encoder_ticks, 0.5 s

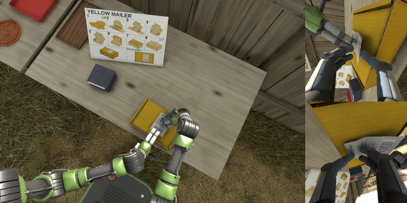R joints -9 17 80 18 -63 -158, 599 -28 949, -16 51 -85, -98 3 21, 10, tips 0 -12 144, 12 17 147, -12 14 146. L joints -43 -6 103 -18 -77 42, 507 -21 964, 92 -3 -40, -40 2 -92, 13, tips 0 16 146, 12 -14 147, -12 -14 147. Torso joints 749. Base. Camera 347 -94 2179, 23 13 -96, 51 -86 0
1940,2246,2962,2257,1328,251,10,0,-12,144,12,17,147,-12,14,146,1555,1982,3217,1847,1171,2527,13,0,16,146,12,-14,147,-12,-14,147,749,0,0,2048

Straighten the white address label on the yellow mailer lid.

1938,2247,2943,2255,1344,248,29,0,-35,151,12,10,147,-12,14,147,1548,1974,3230,1849,1162,2532,0,0,11,143,12,-15,147,-12,-14,147,748,0,0,2048
